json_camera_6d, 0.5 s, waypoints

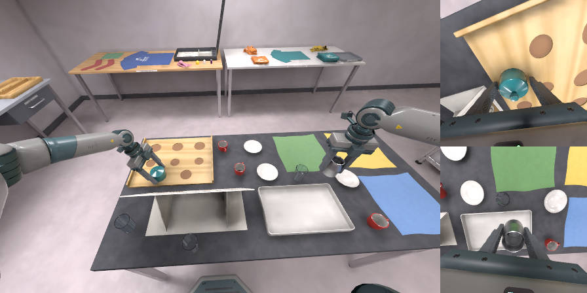R 442 87 645, 1 69 72, 99 10 -11, 55. L -319 141 838, 35 68 65, 12 -72 68, 89. Base. Camera 730, -1 -69 -72
{"right": {"position": [0.442, 0.087, 0.645], "rotation": [0.153, -0.713, 0.684, 0.988, 0.102, -0.114], "gripper": 0.055}, "left": {"position": [-0.319, 0.141, 0.838], "rotation": [-0.930, 0.157, 0.333, 0.125, -0.718, 0.685], "gripper": 0.089}, "base": [0.000, 0.000, 0.000]}

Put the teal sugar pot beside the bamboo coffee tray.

{"right": {"position": [0.442, 0.087, 0.644], "rotation": [0.152, -0.713, 0.685, 0.988, 0.101, -0.115], "gripper": 0.051}, "left": {"position": [-0.322, 0.123, 0.819], "rotation": [-0.929, 0.159, 0.335, 0.124, -0.718, 0.685], "gripper": 0.089}, "base": [0.000, 0.000, 0.000]}
